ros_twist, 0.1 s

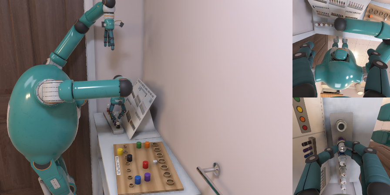R 378 5 83, -6 0 -100, -100 -1 6, 13, tips 0 -15 145, 12 15 147, -12 14 147. L 340 -4 528, 0 0 -100, 0 -100 0, 126, tips 0 75 145, 12 -74 147, -12 -74 147. Base. Camera 29 -1487 723, 32 89 -32, 94 -33 3

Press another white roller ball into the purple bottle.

right_twist: {linear: {x: 0.005, y: -0.012, z: 0.078}, angular: {x: 0.00, y: 0.00, z: 0.00}}
right_gripper: {position: 0.025}
right_thumb: {thumb_x: 0.000, thumb_y: -0.038, thumb_z: 0.000}
right_index: {index_x: 0.000, index_y: 0.038, index_z: 0.000}
right_middle: {middle_x: 0.000, middle_y: 0.046, middle_z: -0.001}
left_twist: {linear: {x: 0.000, y: 0.000, z: 0.000}, angular: {x: 0.00, y: 0.00, z: 0.00}}
left_gripper: {position: 0.126}
left_thumb: {thumb_x: 0.000, thumb_y: 0.000, thumb_z: 0.000}
left_index: {index_x: 0.000, index_y: 0.000, index_z: 0.000}
left_middle: {middle_x: 0.000, middle_y: 0.000, middle_z: 0.000}
cmd_vel: {linear: {x: 0.000, y: 0.000}, angular: {z: 0.00}}
